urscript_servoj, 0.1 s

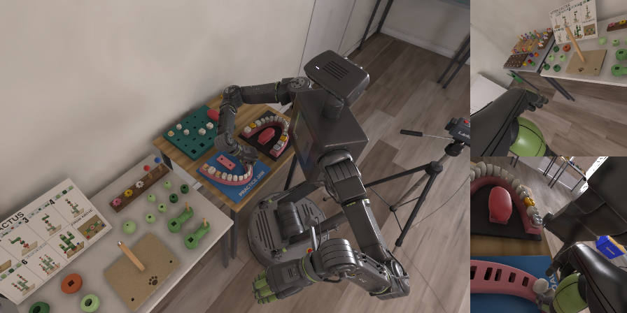R joints 66 30 -80 108 109 -102 -98, 276 -94 71, -6 0 -100, -100 1 6, 18, tips 15 25 124, 15 71 125, 6 44 65, -10 41 58, -22 40 53. L joints -23 78 68 112 87 -100 11, 334 487 327, 0 0 -100, -100 0 0, 96, tips 15 12 123, 21 -106 124, 4 -106 125, -13 -107 122, -28 -104 102. Torso joints 403. Base. Camera 487 647 1124, -12 -59 -80, -98 18 1
servoj([1.1522, 0.5244, -1.4044, 1.8925, 1.9077, -1.7735, -1.7133]) # right
rq_move(208) # right
set_thumb([0.015, 0.025, 0.124]) # right
set_index([0.015, 0.071, 0.125]) # right
set_middle([0.006, 0.044, 0.065]) # right
set_ring([-0.010, 0.041, 0.058]) # right
set_little([-0.022, 0.040, 0.053]) # right
servoj([-0.3984, 1.3565, 1.1902, 1.9518, 1.5212, -1.7375, 0.1836]) # left
rq_move(0) # left
set_thumb([0.015, 0.012, 0.123]) # left
set_index([0.021, -0.106, 0.124]) # left
set_middle([0.004, -0.106, 0.125]) # left
set_ring([-0.013, -0.107, 0.122]) # left
set_little([-0.028, -0.104, 0.102]) # left
set_torso([0.403])
set_base([0.000, 0.000, 0.0000])

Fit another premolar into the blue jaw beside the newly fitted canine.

servoj([1.1798, 0.6019, -1.3492, 1.8816, 1.9646, -1.7765, -1.6760]) # right
rq_move(193) # right
set_thumb([0.015, 0.020, 0.124]) # right
set_index([0.015, 0.073, 0.125]) # right
set_middle([0.006, 0.044, 0.071]) # right
set_ring([-0.010, 0.041, 0.062]) # right
set_little([-0.021, 0.039, 0.057]) # right
servoj([-0.3983, 1.3577, 1.1901, 1.9535, 1.5215, -1.7376, 0.1858]) # left
set_base([0.000, 0.000, 0.0001])
